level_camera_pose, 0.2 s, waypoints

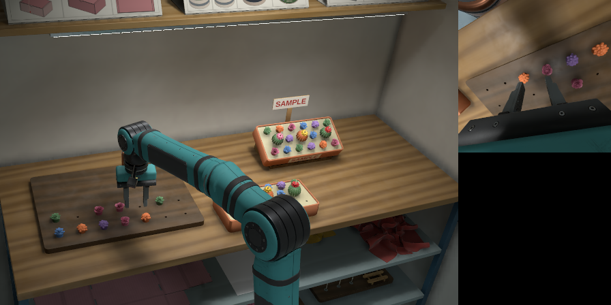R -171 1095 1395, 1 100 0, -97 1 -23, 43. Base. Camera 1190, 5 54 84, 100 -10 0
R457774599501600500403501477043 B500500500

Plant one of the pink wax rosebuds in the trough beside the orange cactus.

R450779596500600500403500477043
